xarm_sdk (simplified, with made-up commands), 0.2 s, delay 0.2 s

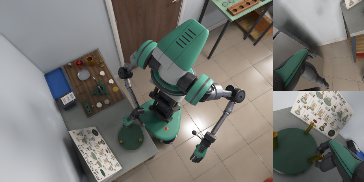R 391 -81 81, -1 -2 -100, 92 -39 0, 20, tips 10 29 124, 24 64 125, 6 65 124, -10 43 56, -22 42 51. L 234 442 119, -1 0 -100, -98 -17 1, 96, tips 15 12 123, 21 -106 124, 4 -106 125, -13 -107 122, -28 -104 102. Base. Camera 557 248 1609, -26 -29 -92, -65 76 -5
right.set_servo_cartesian([391.1, -81.1, 80.9, 179.9, 0.9, 67.0])
right.set_gripper_position(180)
right.move_thumb(9.9, 29.5, 123.5)
right.move_index(24.0, 64.4, 125.1)
right.move_middle(5.8, 65.2, 123.7)
right.move_ring(-10.4, 42.6, 55.9)
right.move_little(-22.0, 41.9, 50.7)
left.set_servo_cartesian([234.1, 441.6, 119.2, 179.3, 0.0, -80.1])
left.set_gripper_position(850)
left.move_thumb(15.1, 12.0, 123.1)
left.move_index(21.1, -105.7, 124.2)
left.move_middle(4.0, -106.2, 125.3)
left.move_ring(-12.5, -106.9, 121.6)
left.move_little(-28.1, -104.4, 102.2)
base.move(0.0, 0.0, 0.0)

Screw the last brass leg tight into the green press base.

right.set_servo_cartesian([390.9, -82.9, 80.8, 180.4, 0.3, 111.3])
right.set_gripper_position(148)
right.move_thumb(14.8, 32.5, 124.2)
right.move_index(23.9, 62.0, 125.1)
right.move_middle(5.8, 64.0, 124.7)
right.move_ring(-10.4, 40.6, 65.9)
right.move_little(-21.0, 38.9, 59.7)
left.set_servo_cartesian([234.2, 440.8, 119.4, 179.3, 0.1, -80.1])
base.move(-0.1, 0.1, 0.0)
